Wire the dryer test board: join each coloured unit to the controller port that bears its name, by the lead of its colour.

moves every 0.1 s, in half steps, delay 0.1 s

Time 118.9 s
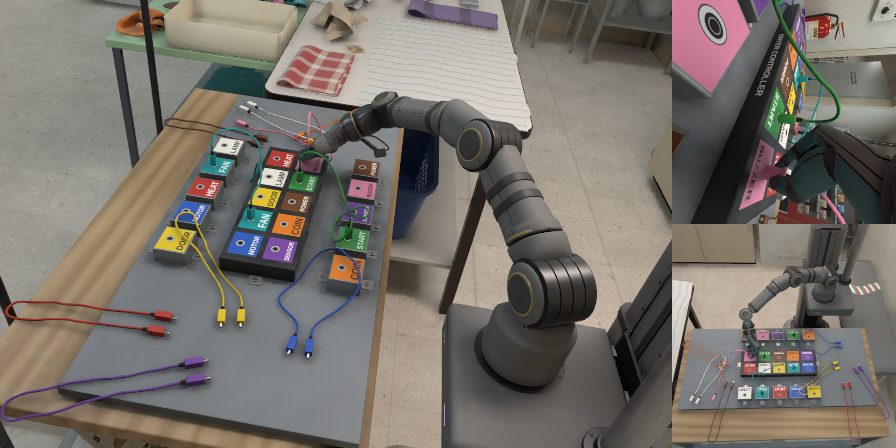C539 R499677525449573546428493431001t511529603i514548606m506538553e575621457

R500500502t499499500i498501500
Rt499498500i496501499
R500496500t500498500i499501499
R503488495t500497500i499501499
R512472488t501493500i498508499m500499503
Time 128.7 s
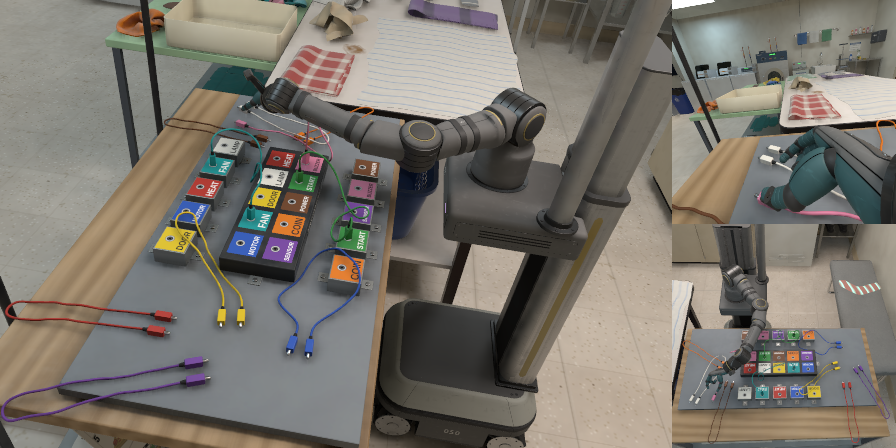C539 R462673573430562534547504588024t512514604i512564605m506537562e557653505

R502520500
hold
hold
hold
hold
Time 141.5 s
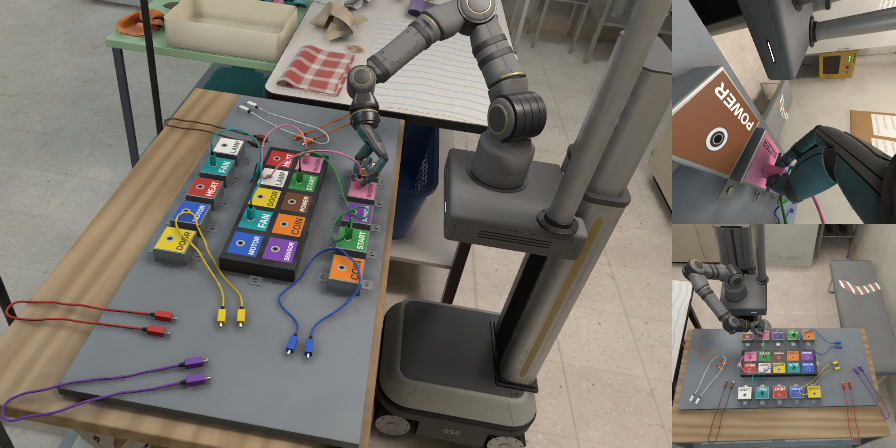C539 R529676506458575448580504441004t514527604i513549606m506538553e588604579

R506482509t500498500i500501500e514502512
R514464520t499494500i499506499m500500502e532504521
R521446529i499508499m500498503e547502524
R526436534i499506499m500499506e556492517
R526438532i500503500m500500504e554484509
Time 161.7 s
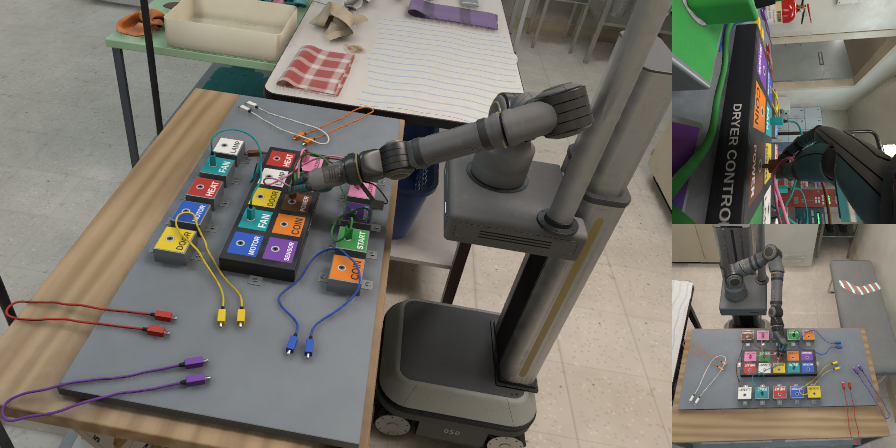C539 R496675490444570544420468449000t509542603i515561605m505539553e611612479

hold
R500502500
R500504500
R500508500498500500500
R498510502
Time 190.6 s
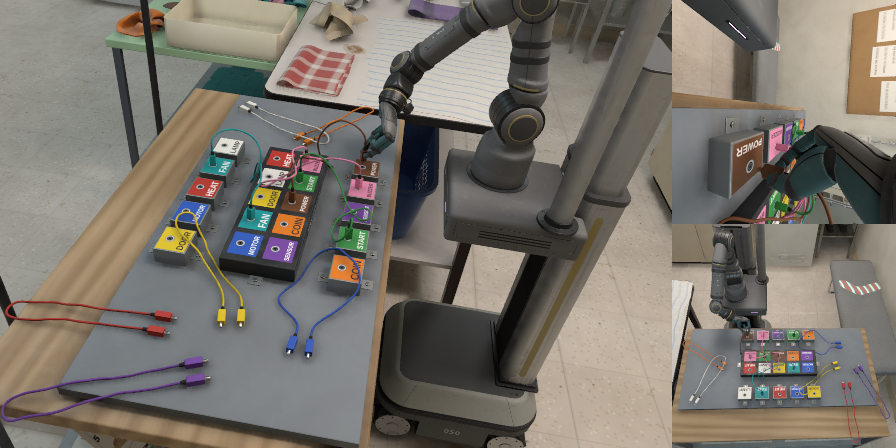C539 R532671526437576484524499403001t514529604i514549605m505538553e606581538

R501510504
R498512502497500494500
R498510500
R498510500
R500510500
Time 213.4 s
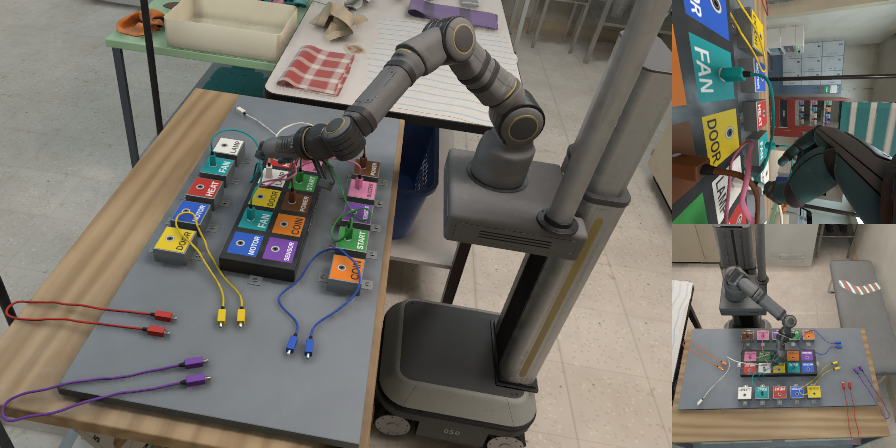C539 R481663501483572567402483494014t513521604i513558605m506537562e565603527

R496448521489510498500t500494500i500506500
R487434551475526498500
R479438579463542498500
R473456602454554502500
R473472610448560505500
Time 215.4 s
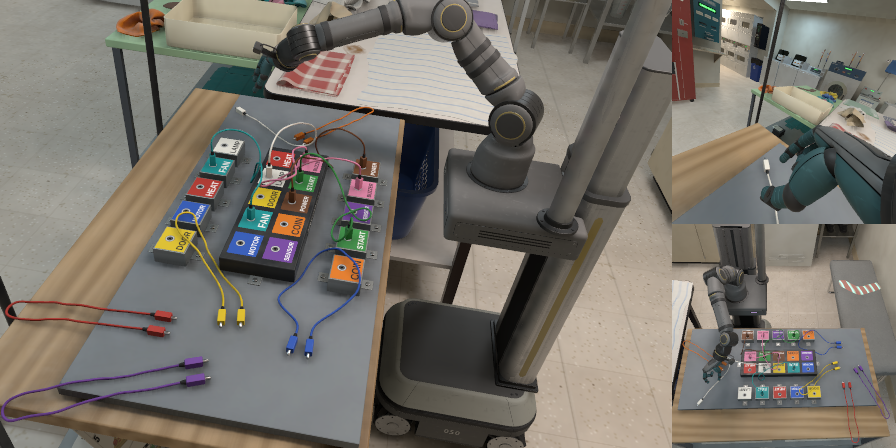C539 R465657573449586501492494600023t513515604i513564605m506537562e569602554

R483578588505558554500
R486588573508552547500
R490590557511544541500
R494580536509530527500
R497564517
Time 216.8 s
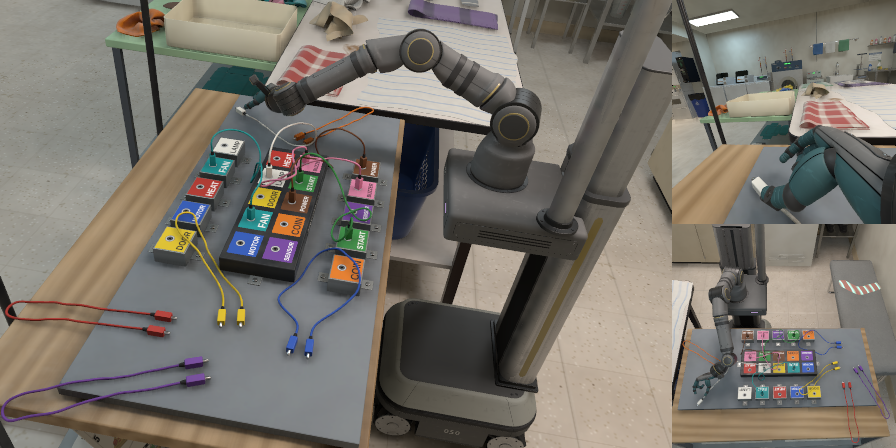C539 R460679590428562531535494593023t513515604i513564605m506537562e557619552

hold
R500498500
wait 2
R500500500
R497510515t500501500
R490526544502502502500t501509499i501492499
R485540564t500503500i500498500
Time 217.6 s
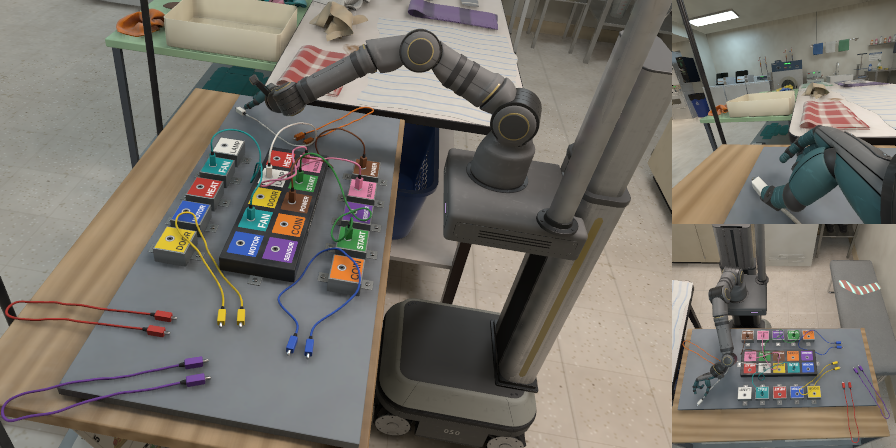C539 R460679591428562531535494593022t513516604i513564605m506537562e557619552

R485544564t500506499i500494499
R488536549t501516496i502484496m500500498
R493524530t500504500i500496500m499500500
R496512513t499494502i499506502m500500501
R497506494t499489502
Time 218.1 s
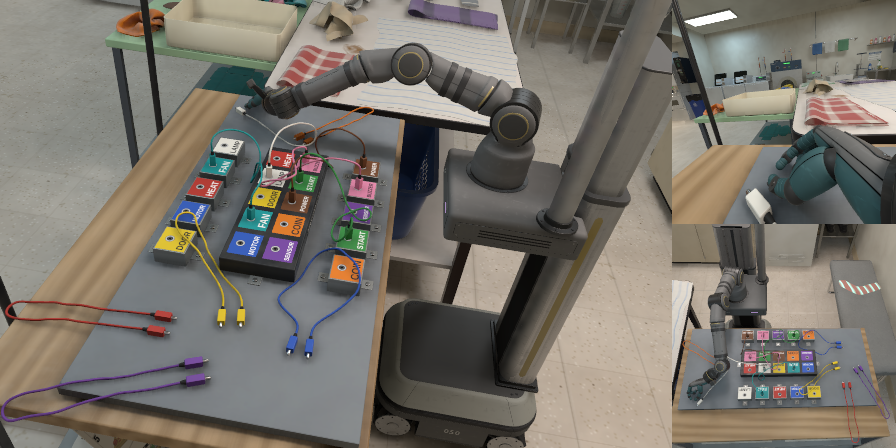C539 R457687601428561533536493593005t513527603i514552604m505537561e554628555

R497502482m500500501
R495500472i500502500
R494500468
R494500468
R497500474
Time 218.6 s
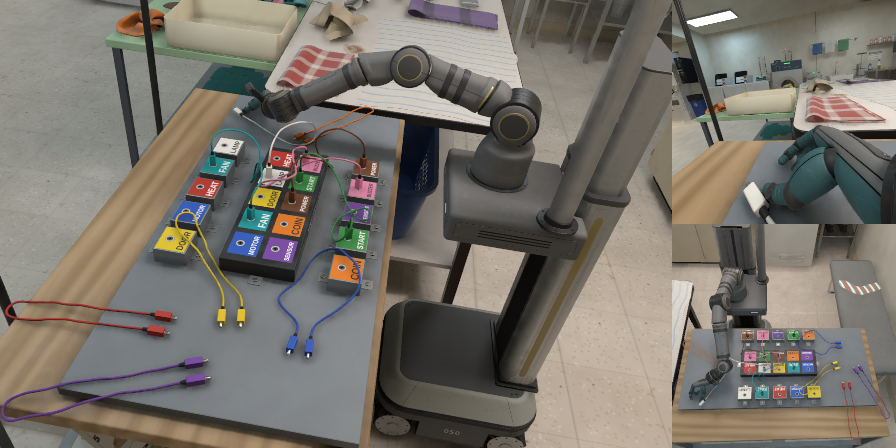C539 R457687597428561533536493593017t513519604i513560606m505537562e554629554

hold
hold
Rt499498501
hold
hold
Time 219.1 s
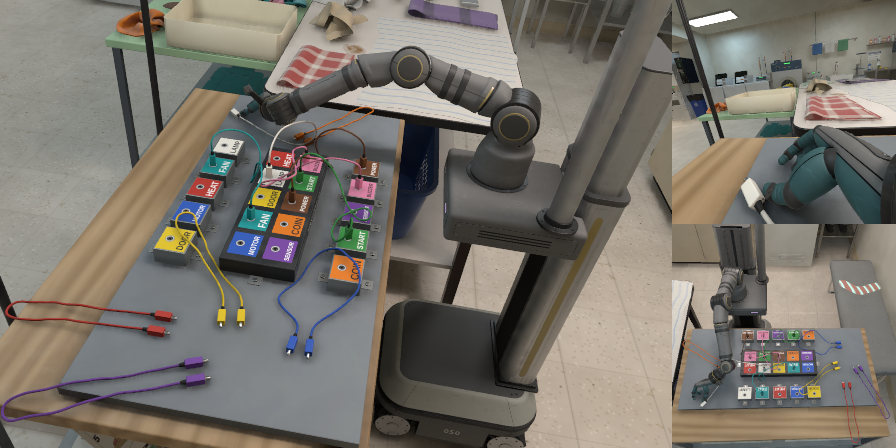C539 R456687595428561533536493593017t513519605i513560605m505537562e553629552

hold
R501492504t499493500i500504500
R501484506
R501472506t499493500
R500464500498500500500t500499500
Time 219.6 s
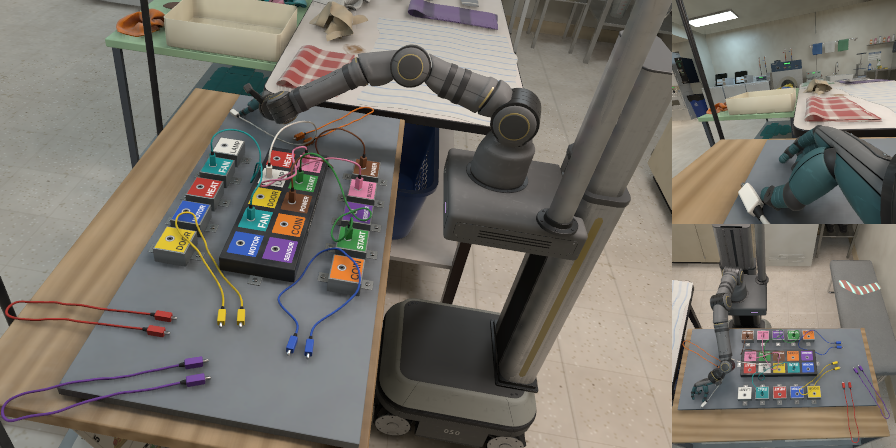C539 R456686595428561533536493593024t512513605i513564606m505537562e554629553

R491468485493506505500t501502500
R483476473490512510500
R477490461490512510500
R477500461
R485504472
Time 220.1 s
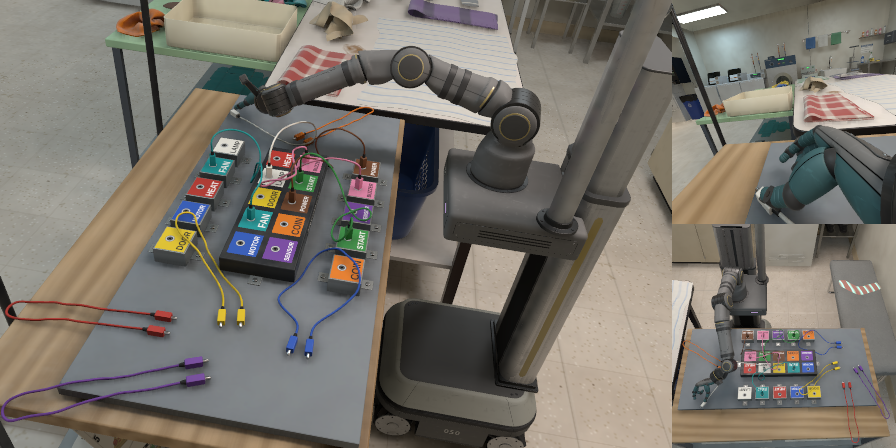C539 R454681591427559533541499591024t513514605i513564606m505537562e553628551

R491502485
hold
hold
hold
R517488491500504500500t500504500i500497500
R530482485500508502500t500506500i500495500
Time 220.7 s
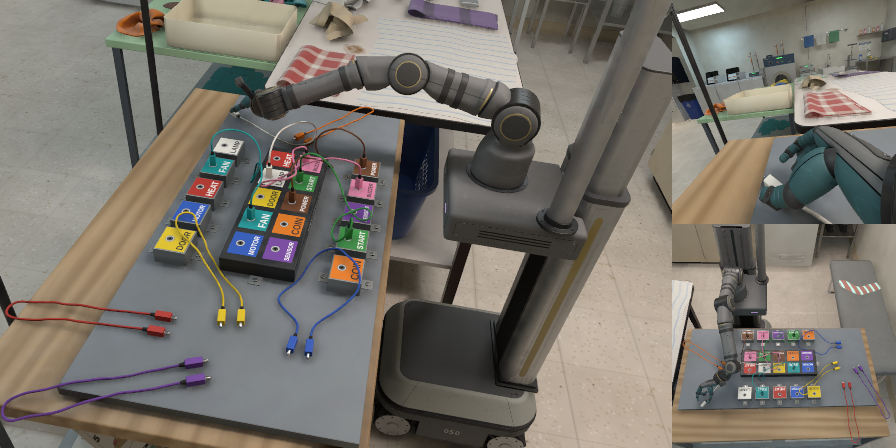C539 R452681588427559533541500591024t513514605i513564606m505537562e552632548

R519496491i500495500
R492522503t500504499i500496499
R476542512t500514497i501486497m500500498
R474544515t500505499i500495499m500500499
R483532509t500511497i501490497m500500498
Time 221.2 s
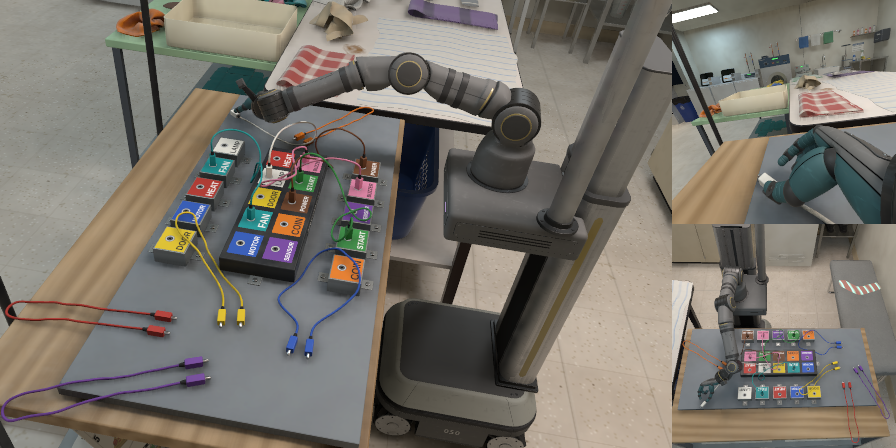C539 R453683587427558536545500589010t513523604i513556604m505537562e551633548

R491520506t499493501i499506501m500500501
R497512505t499492502i499507502
Rt498491501i499508502
Rt500497501i500503501
R500500500t500499500
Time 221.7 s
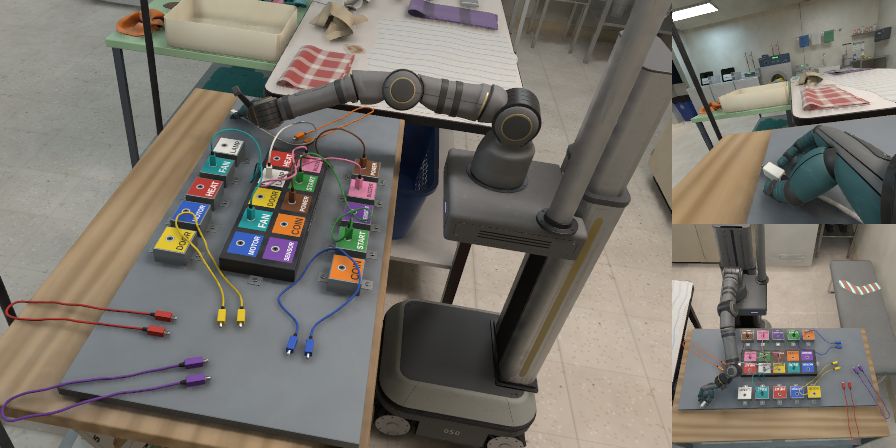C539 R451687588427558536545500590013t513521605i513557605m505537562e550640546

hold
hold
hold
Rt500505500i500494500
hold
Rt499505500i500494500
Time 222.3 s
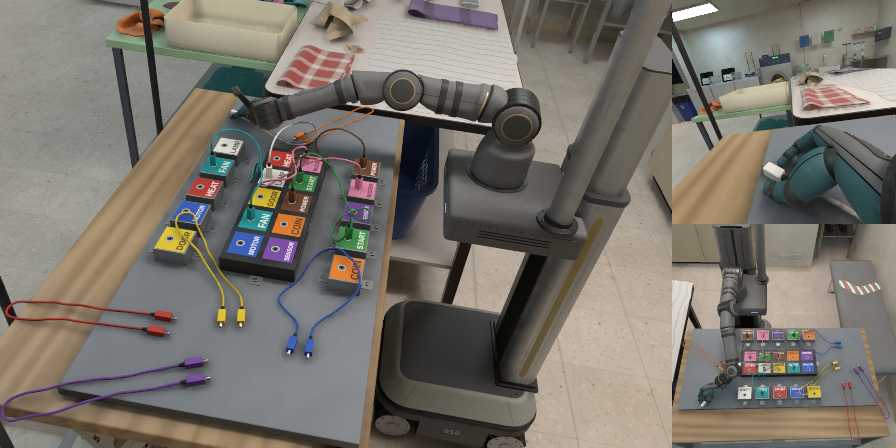C539 R451688588427558536544500590011t513522605i513556606m505537562e550640546

Rt499505500i500493500
Rt499505500i500493500
Rt500505500i501492500
Rt500505499i501493498
Rt501513495i503486494m500500498
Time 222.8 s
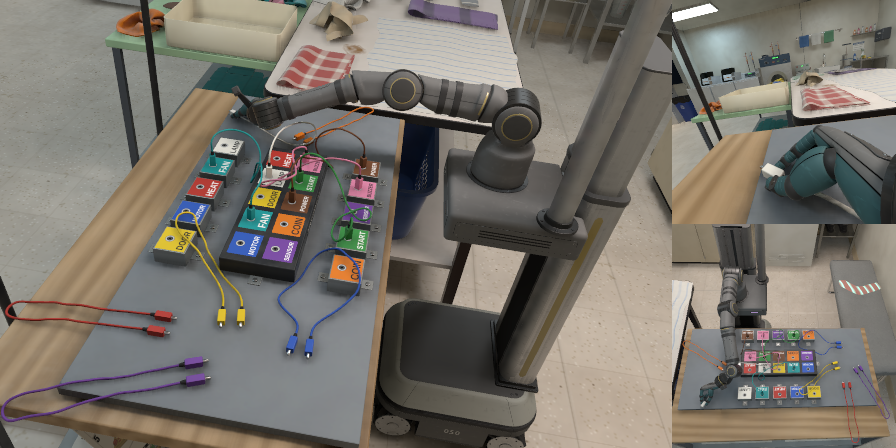C539 R451687588427558536545500590004t513526605i513550607m505537562e550640546

Rt502521492i504479490m500500497
Rt501517494i503485493
Rt500510497i501491497m500500497
hold
Ri500490496m500500497
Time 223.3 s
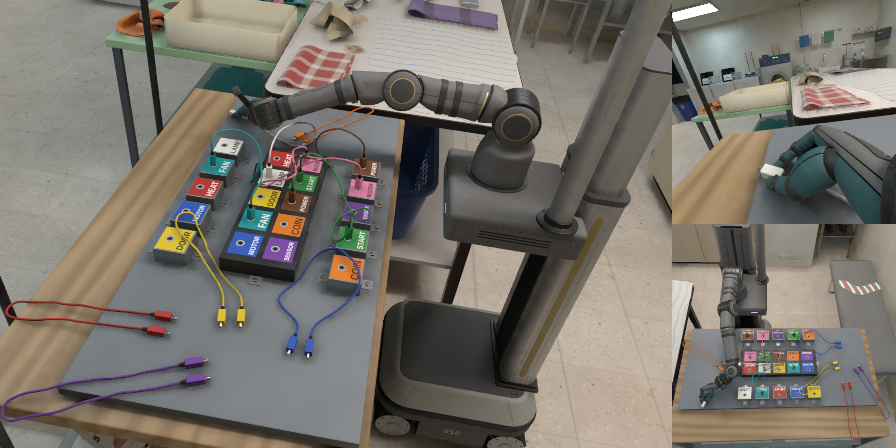C539 R451688588427558536544500590003t513527605i515548606m505537558e550640546

Rt501510497
hold
Rm500500498
R500496502t501512496i501489496m500500498
R506478499500500498500i501488496m500500498
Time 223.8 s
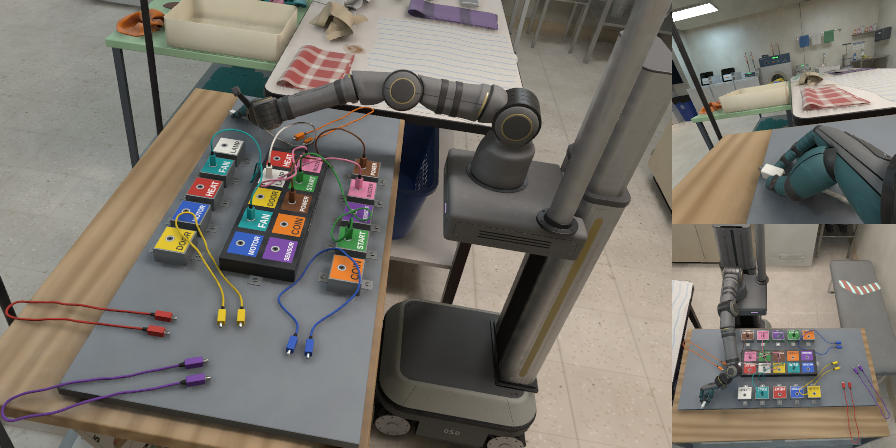C539 R451688588427558536545500590003t513527605i514548606m505537555e550640546

R512454498499498496500t501513496m500501498
R527426491497490492500i502487495
R544408486494480487500t502513495i503485494
R561394479490466477500
R575390475489456470500t502516494i503484493
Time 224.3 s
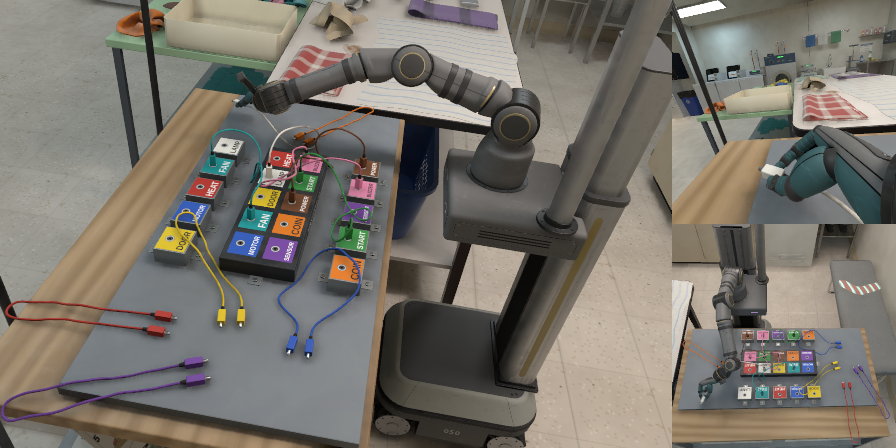C539 R455676587428562530539500592003t513528604i514548606m505538553e553627549

R578394470490448463500t502519493i502481492
R574404469491442459500t503521492i503479490
R564420469495440458500t503523490i502476488
R553436468497440458500t505525489i502474486
R543452470501442457500t506525489
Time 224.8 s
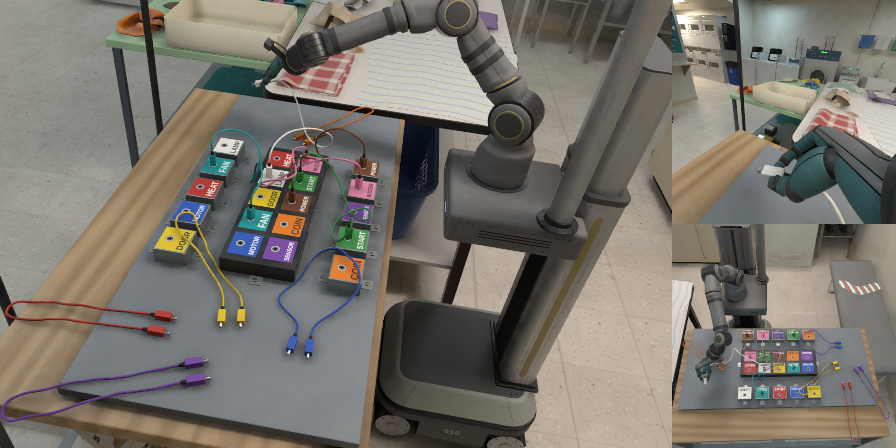C539 R470658580441581502503500600002t511529604i514548606m505538553e572600556

R535464469503442457500
R527476471505442457500
R521486472507442458500t505519493i503481492
R514494475510446462500t504511496i501488495
R508498478511454468500
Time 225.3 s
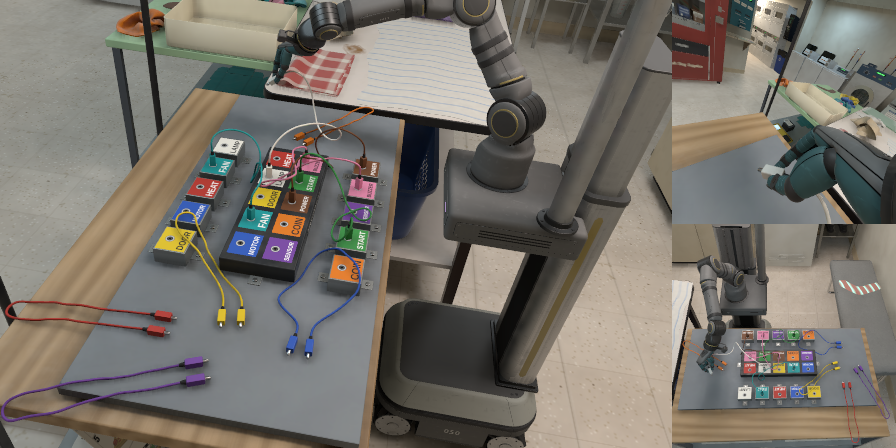C539 R478652573470594486464502593002t513528604i513548606m505538553e581594559

R503498483508464476500
R502498487507474483500t501512496
hold
hold
R500498498
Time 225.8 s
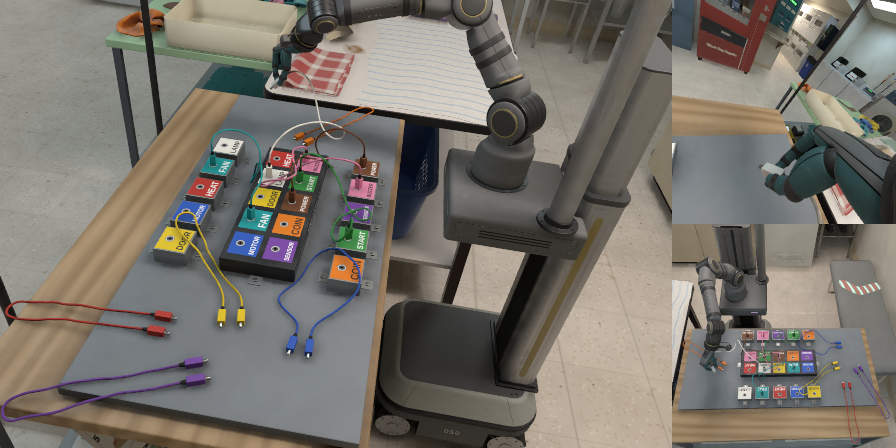C539 R479652570487598487446504584003t515528604i513548605m505538553e580596561

hold
hold
R500500500
Rt499512497
hold
hold
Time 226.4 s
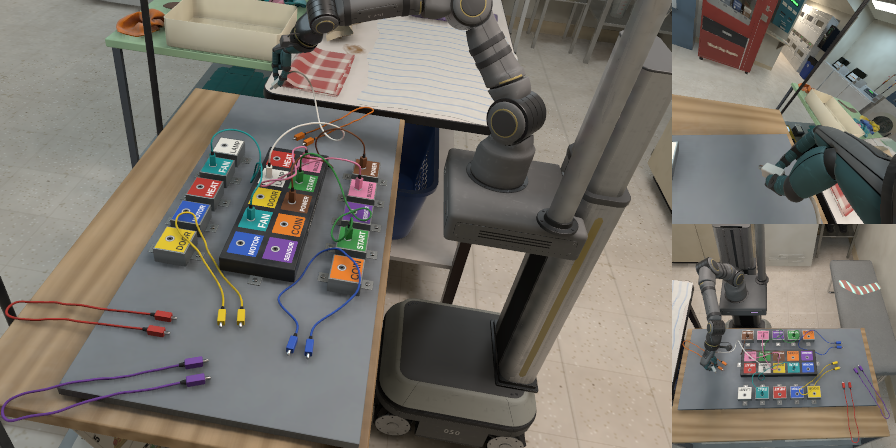C539 R479652570487598487446504584003t515528604i513548605m505538553e580596561

hold
hold
B500501500
B500510500
R500500500 B500525500
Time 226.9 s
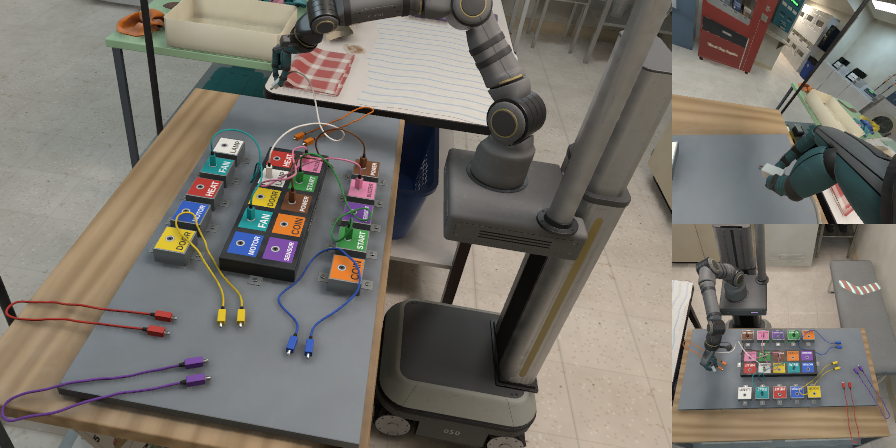C539 R479652570487598487446504584003t514528605i513548605m505538553e580596560

B501539500
B501544500
B501537501
B500521501
R501500508
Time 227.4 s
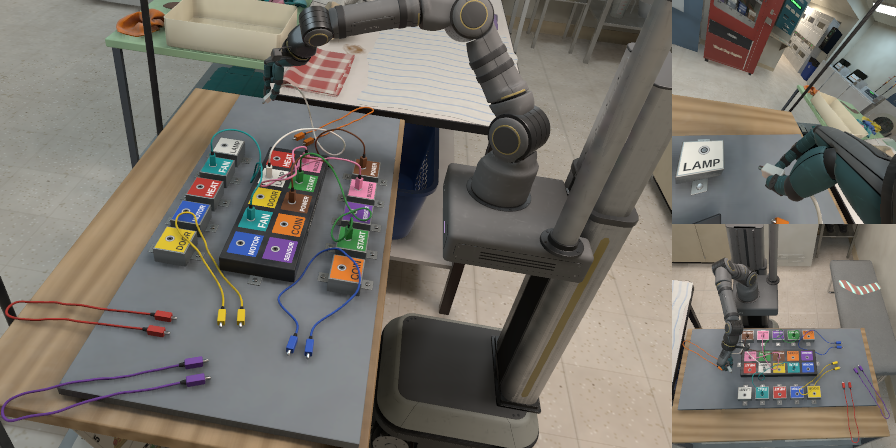C539 R476652551487598487445504584003t514528605i513548605m505538553e577596543

hold
hold
hold
hold
hold
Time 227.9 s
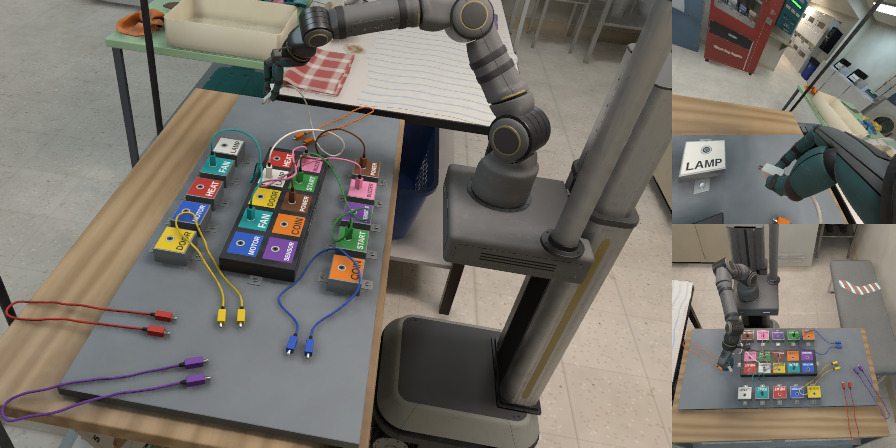C539 R476652551487598487445504584003t514528605i513548605m505538553e576596542

R482490513510498508500
R461482523520494519500
R433466534534486531500
R417454535545480539500
R407444524550470544500t501514495i503487495
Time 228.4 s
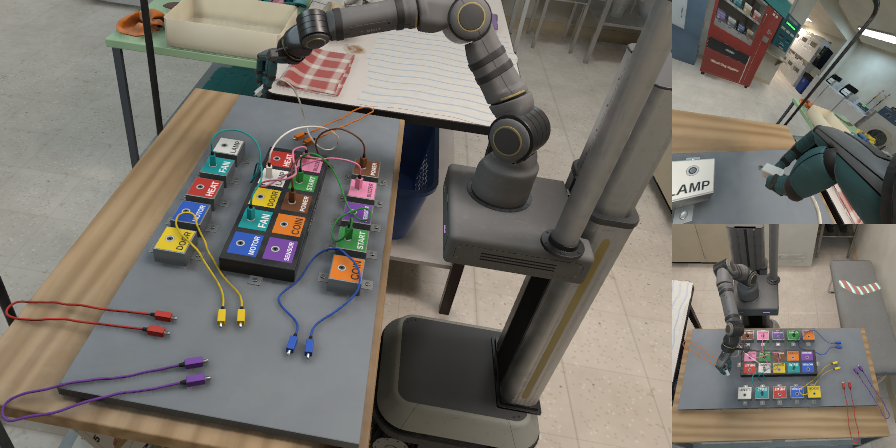C539 R469649555477597497442488581003t514528605i513548605m505538553e575597541

R406442508552464544500t501517494i503484494
R408444488552456540500t501519492i503481492
R415450468553450533500t502521491i503479490
R424462448551444526500t503523490i503476488
R434476434549440516500t505524489i504474486
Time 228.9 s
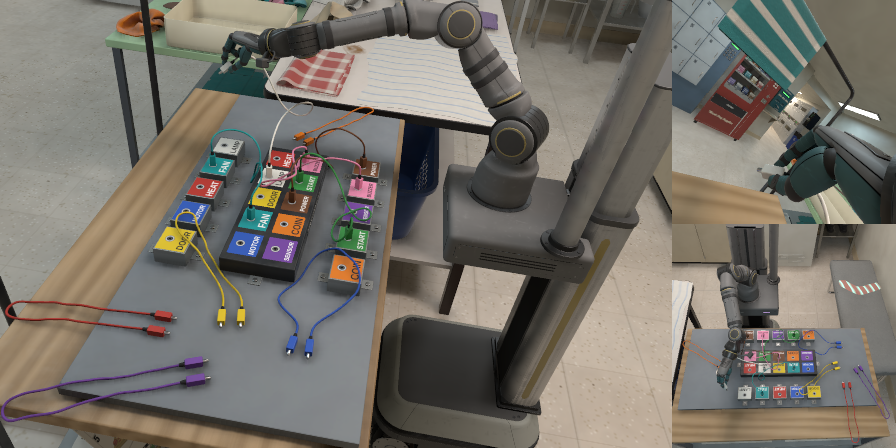C539 R450638556449584520433447552002t512529604i514549606m505538553e570599538

R444496423548436506500
R453512417548436498500
R465526415547438492500t503525489
R478536419548440485500
R492544430545446480500
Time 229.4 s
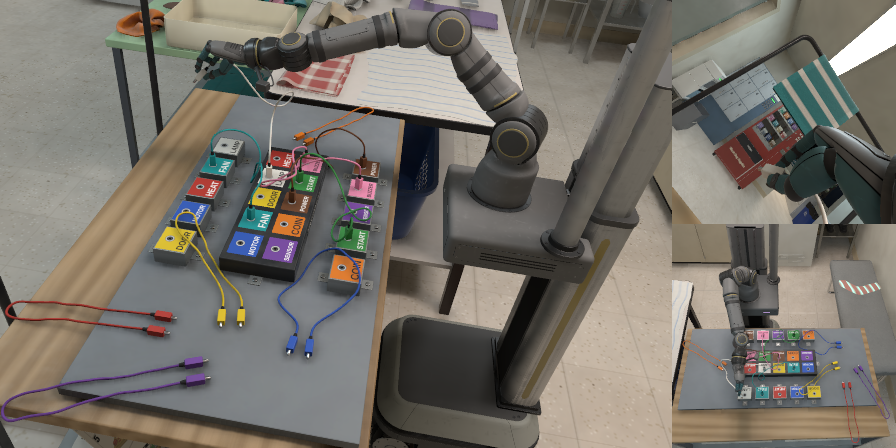C539 R439638540438576522422437499002t514529604i513548605m505538553e566603536

R503550447542454474500t502518493i504481492
R508546464536468471500t501511496i502488495
R511540480528478473500
R516546489529484469500
R524560498534486462500
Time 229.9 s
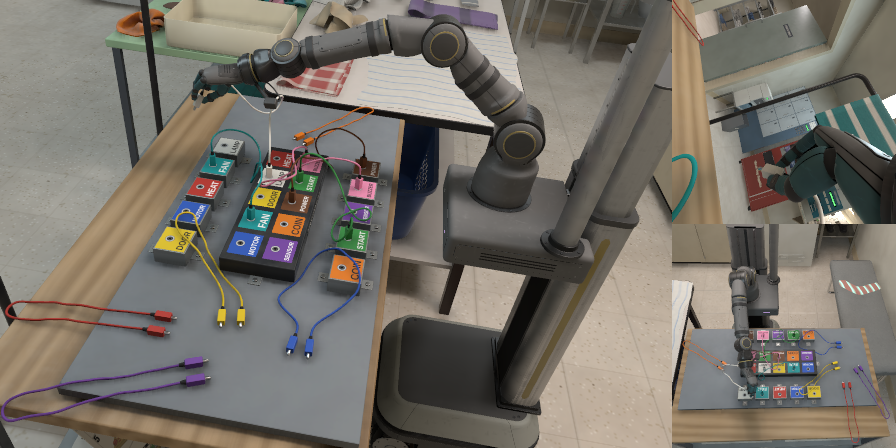C539 R439648530446580526418456463002t513528604i513549605m505538553e562603527

R534566506545486454500
R540558517553486452500
R544538533559488453500t502514495i503485494
R542524543562490459500t502517494i503482493
R529534538548494471500t502519493i503480491
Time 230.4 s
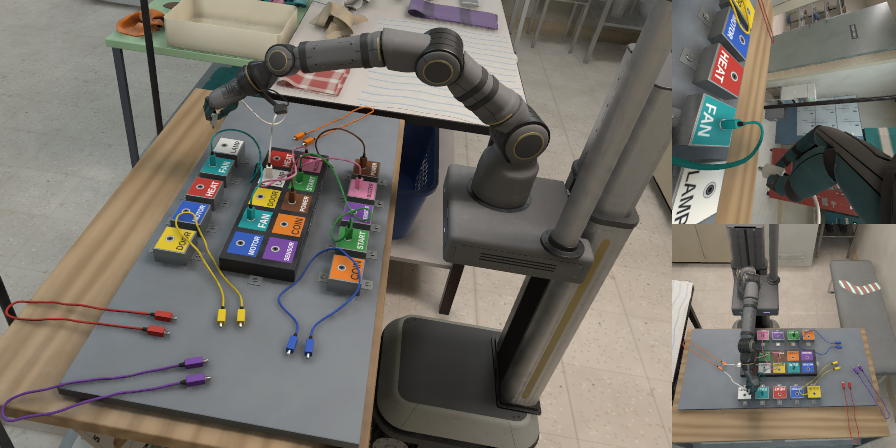C539 R447660533467581549416497446002t514529604i514549605m505538553e559606513

R516554524530496487500t503521491i504477489
R506566511513498496500t502520492i502479490
R501560506t502512496i501486495
R500538502502500500500t502511497i501487496
R500520502i501487495
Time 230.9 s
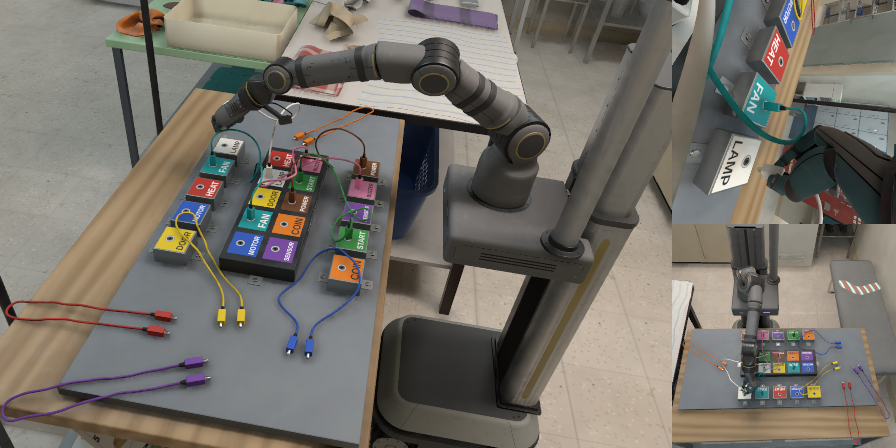C539 R450670538472574562418515445002t513529604i515549606m505538553e557609508

Rt501512496i502485494
hold
hold
hold
hold
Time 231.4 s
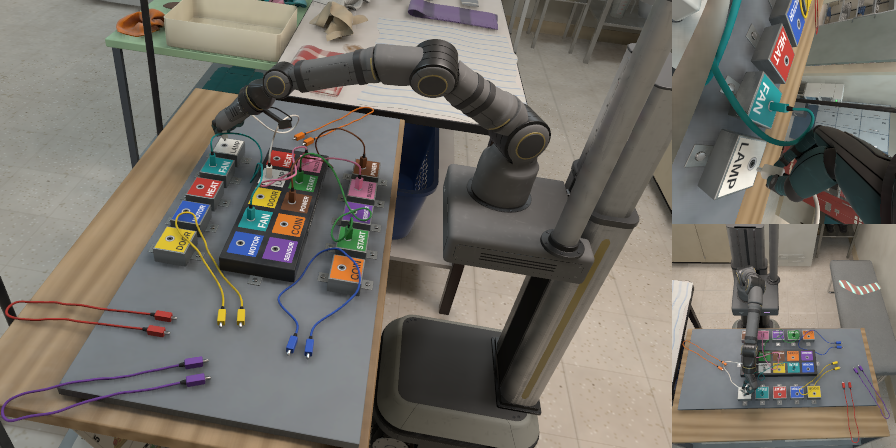C539 R450671538472574562417515446003t513528604i515548606m505538553e557610508

R500498502
hold
hold
R500498502
hold
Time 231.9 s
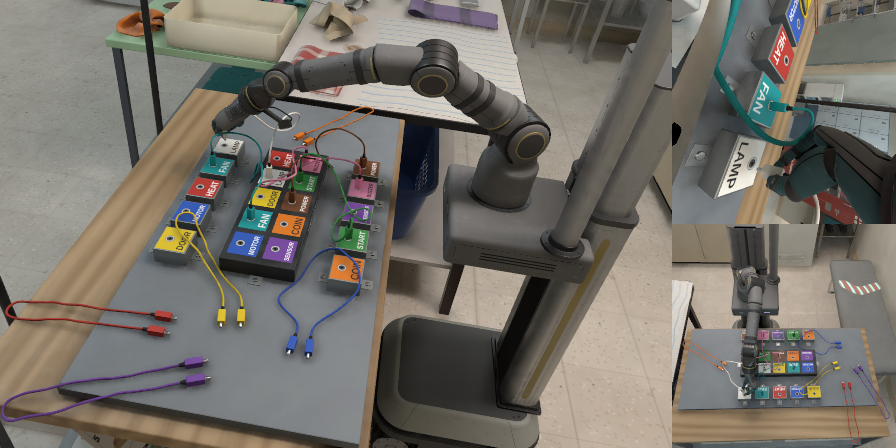C539 R450671538472574562417515446003t513528604i515548606m505538553e557610508

hold
hold
R500500502493500505500
R503504504486500511500
R503506506480500514500
